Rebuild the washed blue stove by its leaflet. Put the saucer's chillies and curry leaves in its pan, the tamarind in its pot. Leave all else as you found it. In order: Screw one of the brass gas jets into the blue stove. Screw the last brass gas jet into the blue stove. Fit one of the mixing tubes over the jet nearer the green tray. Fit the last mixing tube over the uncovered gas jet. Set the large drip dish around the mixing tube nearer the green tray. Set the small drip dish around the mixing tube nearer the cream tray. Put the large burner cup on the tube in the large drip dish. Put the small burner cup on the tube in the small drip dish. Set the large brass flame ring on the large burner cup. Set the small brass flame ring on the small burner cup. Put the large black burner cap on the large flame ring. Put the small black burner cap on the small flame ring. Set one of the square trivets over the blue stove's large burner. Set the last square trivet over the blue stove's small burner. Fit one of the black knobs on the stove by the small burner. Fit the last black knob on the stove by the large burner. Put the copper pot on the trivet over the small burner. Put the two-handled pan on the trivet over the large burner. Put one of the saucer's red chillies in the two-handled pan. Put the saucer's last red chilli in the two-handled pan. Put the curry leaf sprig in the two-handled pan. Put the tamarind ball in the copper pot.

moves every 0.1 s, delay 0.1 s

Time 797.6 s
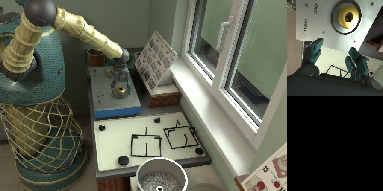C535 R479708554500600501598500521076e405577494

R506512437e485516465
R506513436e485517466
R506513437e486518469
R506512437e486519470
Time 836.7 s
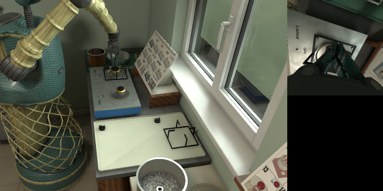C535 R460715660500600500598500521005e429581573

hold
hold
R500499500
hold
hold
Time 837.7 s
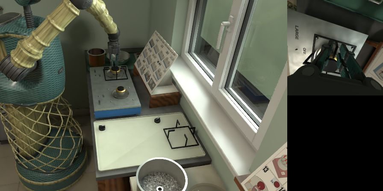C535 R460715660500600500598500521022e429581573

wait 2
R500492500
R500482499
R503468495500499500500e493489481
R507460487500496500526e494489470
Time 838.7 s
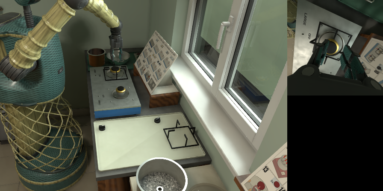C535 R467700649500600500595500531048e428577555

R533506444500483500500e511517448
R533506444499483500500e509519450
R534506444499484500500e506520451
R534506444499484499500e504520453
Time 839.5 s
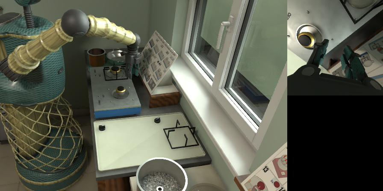C535 R497705597499600500567500575048e434597507

R533505444499483499500e498523464
R533506445499483499500e498524468
R533506445499484499500e498523470
R534506444499484499500e498523472
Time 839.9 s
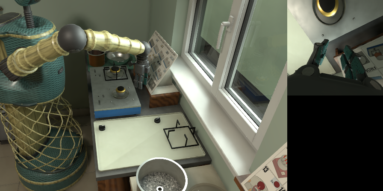C535 R510707577500600500549500587048e433605496

R533506444499484500500e498523476
R533506444499484500500e499523479
R534505445500483499500e499522481
R533505445500483499500e500522484
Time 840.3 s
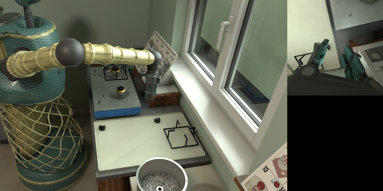C535 R524709552499600500526500597048e432615484

R533506444499484499500e502523487
R533505446499484499500e504522491
R534505446499484499500e506523493
R533508446499484499500e508524496
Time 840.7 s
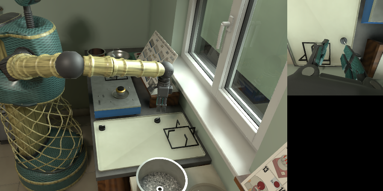C535 R538712528499600501502499600048e433625478

R527518456499487499500e509524499
R521528467499490499500e509525500
R512528483499494499500
R505521495
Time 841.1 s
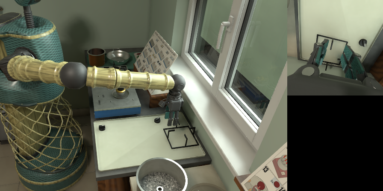C535 R550721507499600500481500598048e438638477

R501510501500499499500
hold
R500500501
hold
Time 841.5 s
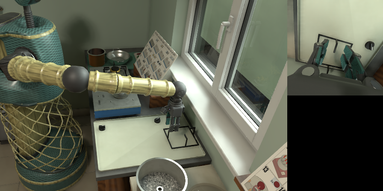C535 R551725507500600500480500598048e438639477

hold
hold
R500499501
R500499502
hold
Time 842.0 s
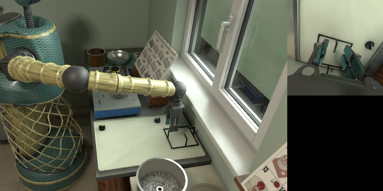C535 R551725507500600500480500598048e438639477

R500499501
hold
hold
R501505501500500500477
R502512501
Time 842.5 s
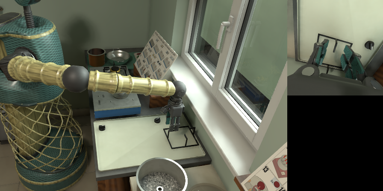C535 R551725507500600500480500598048e438639477

R502517501
R502518500
R501516500e503510500
R500514501e503509500
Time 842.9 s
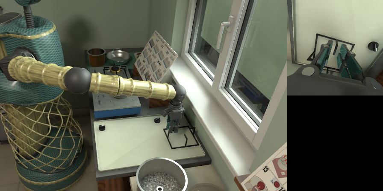C535 R552732507500600500480500598025e440642478

R500508501e501504500
Re501502500
hold
R499499500499500500475
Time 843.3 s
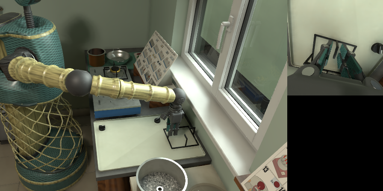C535 R552735508500600500480500598025e440645478

hold
hold
hold
hold
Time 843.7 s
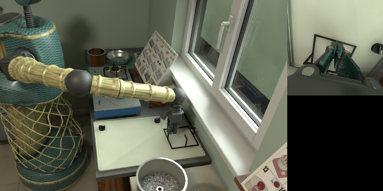C535 R552735507500600500479500598005e440644478

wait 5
R500491500
R499480501
R492464508e490480495
R481454516e484473490
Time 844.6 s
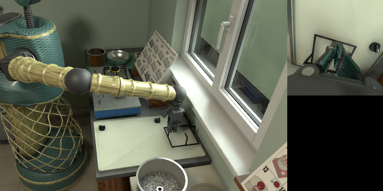C535 R552730508499600499480500598005e440642479

R467457526
R457469533
R452477539e475472486
R451479540e477477487
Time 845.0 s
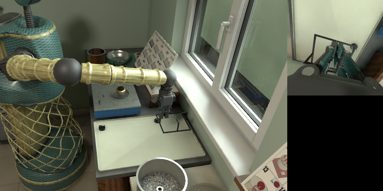C535 R537715519500600499480501598005e431629474

R450479539e478477490
R450479539e480477493
R450479540e481477495
R451479540e483478497
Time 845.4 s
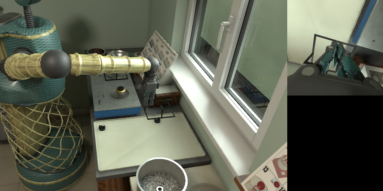C535 R516707536500600499480501598005e422619470

R450480540e484478500
R450480539e485479502
R450479540e486479503
R450479540501499500500e488479506
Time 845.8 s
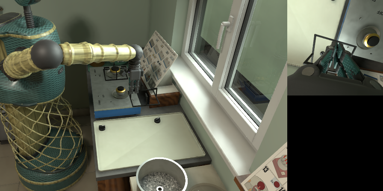C535 R492697554500600499480501598005e414607470

R450480541e489478508
R450482540e491479510
R454490537e495482512
R459502533e500487512
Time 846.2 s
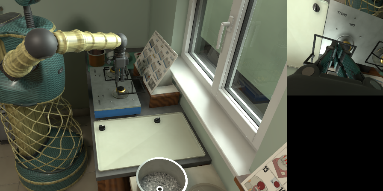C535 R474691569501600499479501598005e410600473

R469517525e507496511
R481528516e512503509
R491534508e514509506
R496534503e514512504
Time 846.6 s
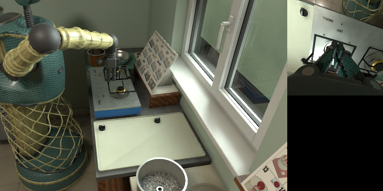C535 R462701578500600499479501598005e414598478

R498529501
R499522501
R500511501
hold
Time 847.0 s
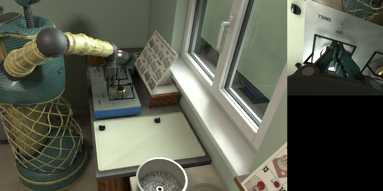C535 R462711578500600499479500598005e419601480

hold
hold
R500500500
R500502501
R500503502
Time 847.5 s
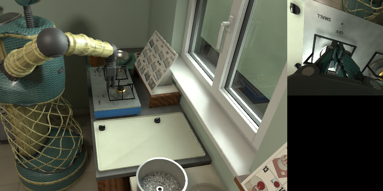C535 R462711578500600499479500598005e419601480

R500504502
R500504502
R500504501
R500504501
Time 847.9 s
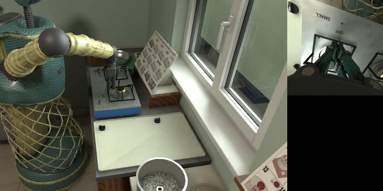C535 R462714579500600499479501598005e420602481

R499504500e503506500
R499503500e502504499
R500501500
hold
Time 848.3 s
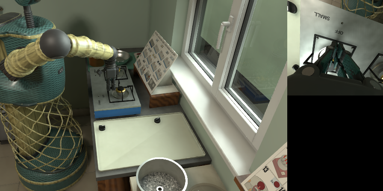C535 R462715579500600499479501598005e421603481

hold
R500499500
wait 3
R500500501500500500516
hold
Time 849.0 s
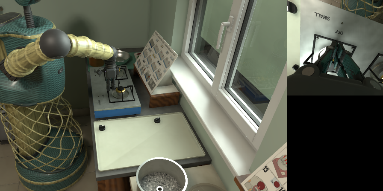C535 R462715579500600499479501598006e421603481

hold
hold
hold
hold
R500492500
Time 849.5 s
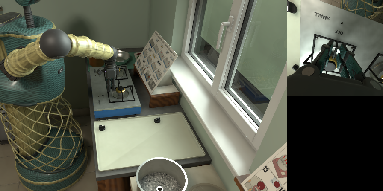C535 R462715579500600499479501598022e421603481

R501482500
R505469498e488491495
R511463494500498500526e486493492
R527474486500494500500e493503490
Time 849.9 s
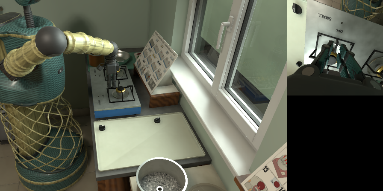C535 R463706578500600500479501598022e418600480

R542491479500490500500e503514491
R552506475500489501500e511522493
R557511473500488500500e515525495
R556513472499487500500e516525496
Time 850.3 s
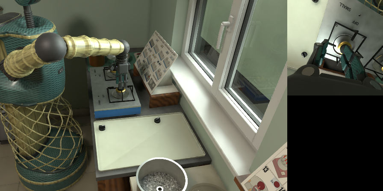C535 R485703568499600500463500593048e419607475

R557514471499487499500e517525498
R558515472500488499500e518525501
R557515472500488499500e518524503
R556515473499487499500e519524506
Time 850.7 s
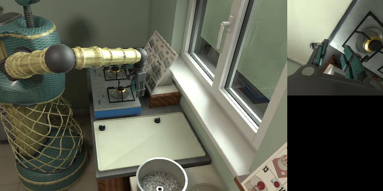C535 R506708557499600500448499586048e425615475

R555517474499487499500e521526508
R549524476500489499500e520526508
R542533479500491498500e519527508
R530539486499494498500e517528507
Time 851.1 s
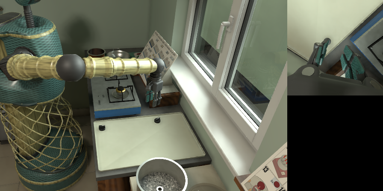C535 R528717546499600501434499575048e434627478

R518540492499496499500
R508534497
R503524499
R501512500
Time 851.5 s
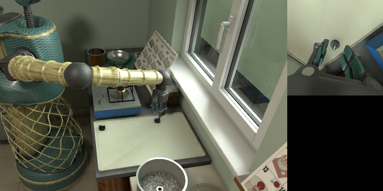C535 R535732543499600500430499572048e440637480

hold
hold
hold
R499505501500500500484
R499511501500501500500
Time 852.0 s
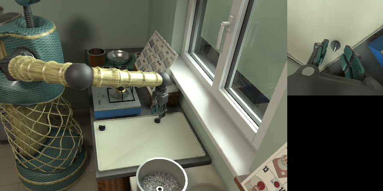C535 R535734543500600500430500572048e440638481

R500516501e502510499
R501517501
R500516501
R500512501
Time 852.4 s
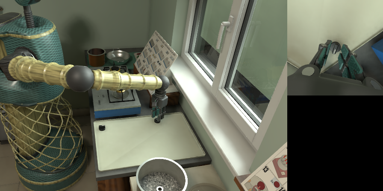C535 R535740543500600500431500572032e441641481

R499507501
hold
hold
R500499500500500499468
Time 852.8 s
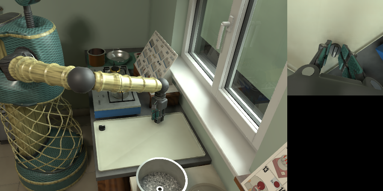C535 R535744543500600500431500572032e442643481

hold
hold
hold
hold
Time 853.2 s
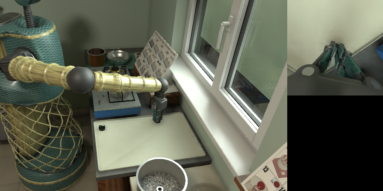C535 R535744543501600500431501572011e442642481

hold
R500492500
R499482501e497493498
R492467502500501500500e491484494
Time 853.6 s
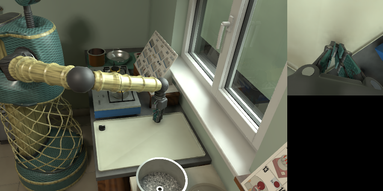C535 R535741543501600500431501572011e442642481

R482459503500503501500e486477491
R467460506500505501500e479471486
R454468510500506501500e475472483
R446474511500507501500e471473480
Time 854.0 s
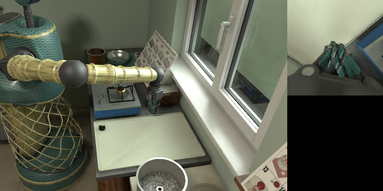C535 R525726545501600500435501576011e436633477

R444477511500507501500e471476481
R443478511500507501500e471477483
R443478511500507501500e471478484
R443478511500507502500e472479486
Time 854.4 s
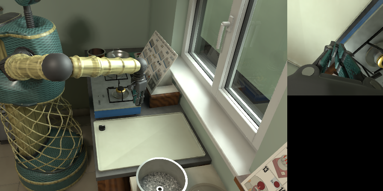C535 R501716550502600500443501582011e423622469

R443479511500507502500e472479488
R443480512500508501500e472480489
R443480513500508501500e473481490
R443481514500508502500e475481493
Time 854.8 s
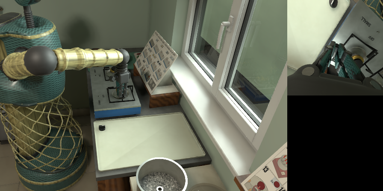C535 R477707555502600499453501588011e411612463

R444484516500509502500e478482496
R448490522500511501500e486482502
R456498526500511501500
R472511529501511501500
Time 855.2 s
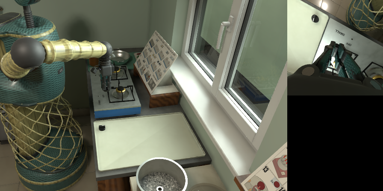C535 R454701562501600499466501594011e402604462

R488524529501510501500
R496532522501507501500e529504521
R498534514500504501500e527510515
R499528507501503500500e519510509
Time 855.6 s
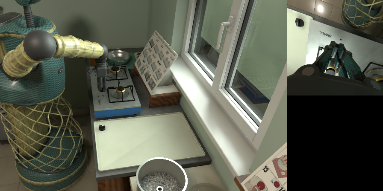C535 R449712572500600499477501597011e409601471

R500520503e512508506
R500510501e505504502
Re502502501
hold
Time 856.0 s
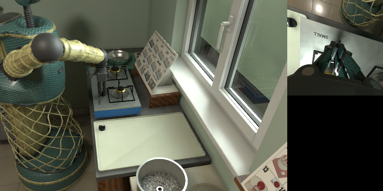C535 R449719573500600500479500598011e415604473

hold
R494501502
R488502503
R485502503
R486502502e499500501
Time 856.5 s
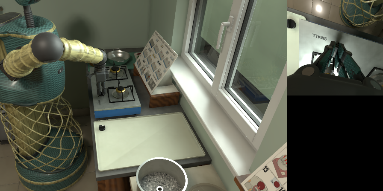C535 R447719574500600500479500598011e415603474

R491502501e500501500
Re501501501
hold
hold
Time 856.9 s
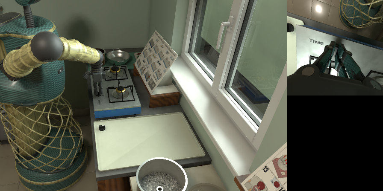C535 R443720574500600500479500598011e415603474

R500500501499500500500
R500502501
R500504501
R500505500
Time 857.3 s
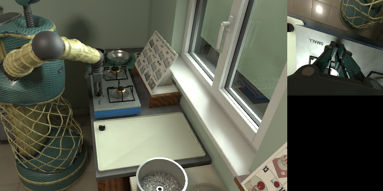C535 R443721575500600499479501598011e416603475

R500505500
R500504500
R500504500
R500505500
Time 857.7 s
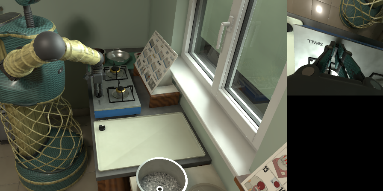C535 R443723575500600499479501598011e417603475

R500505501e503505499
R500507501
R500509500
R500511500
